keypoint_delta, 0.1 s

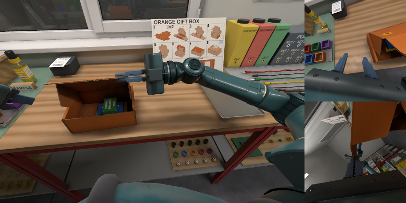R -91 198 316, -99 1 -15, 8 87 -48, 2. L -368 232 272, -14 77 62, 92 33 -21, 45. Base. Camera 1209, 0 68 74, 100 0 0

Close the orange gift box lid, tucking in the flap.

R500512496501502494499498506 L500484501495507491501481520 B500500500
